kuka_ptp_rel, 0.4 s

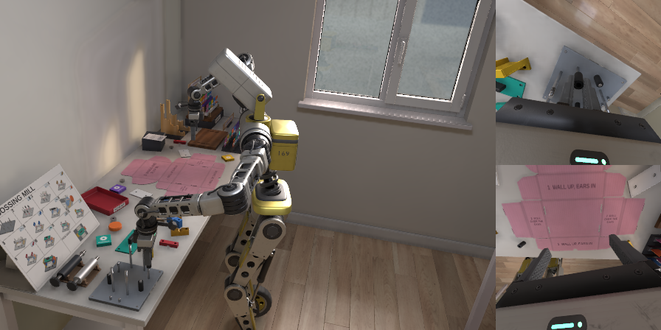R joints -7 127 -7 122 117 -60 25, 330 -370 231, 0 0 -100, 0 -100 0, 110. L joints 74 76 -88 88 86 -75 13, 415 466 97, 1 0 -100, 0 100 0, 17. Torso joints 449. Base. Camera 160 1677 1072, -5 -90 -44, -100 2 6

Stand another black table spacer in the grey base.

L: PTP_REL {A1 -0.44, A2 -0.76, A3 -0.13, A4 -0.87, A5 -0.08, A6 0.56, A7 -0.59}
L: GRIP(7.8)
